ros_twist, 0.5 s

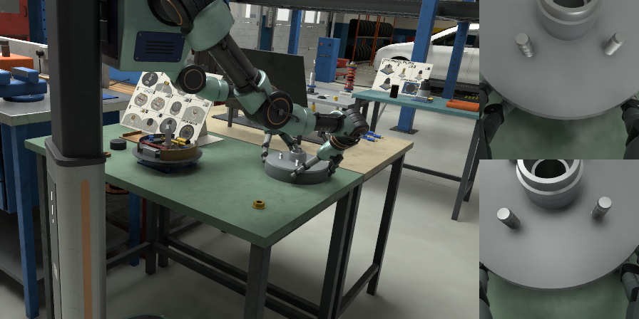R 602 -97 29, -1 56 -83, 100 2 0, 126, tips 0 -83 142, 12 83 142, -12 69 148. L 602 71 29, -1 -56 -83, -100 0 0, 124, tips 0 75 145, 12 -76 146, -12 -56 148. Base. Camera -332 -1089 490, 52 80 -31, 85 -52 8

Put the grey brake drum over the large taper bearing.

right_twist: {linear: {x: 0.002, y: 0.015, z: 0.034}, angular: {x: 0.00, y: 0.00, z: 0.00}}
right_gripper: {position: 0.126}
right_thumb: {thumb_x: 0.000, thumb_y: 0.000, thumb_z: 0.000}
right_index: {index_x: 0.000, index_y: 0.000, index_z: 0.000}
right_middle: {middle_x: 0.000, middle_y: 0.000, middle_z: 0.000}
left_twist: {linear: {x: 0.001, y: -0.014, z: 0.034}, angular: {x: 0.00, y: 0.00, z: 0.00}}
left_gripper: {position: 0.109}
left_thumb: {thumb_x: 0.000, thumb_y: 0.000, thumb_z: 0.000}
left_index: {index_x: 0.000, index_y: 0.000, index_z: 0.000}
left_middle: {middle_x: 0.000, middle_y: 0.000, middle_z: 0.000}
cmd_vel: {linear: {x: 0.000, y: 0.000}, angular: {z: 0.000}}
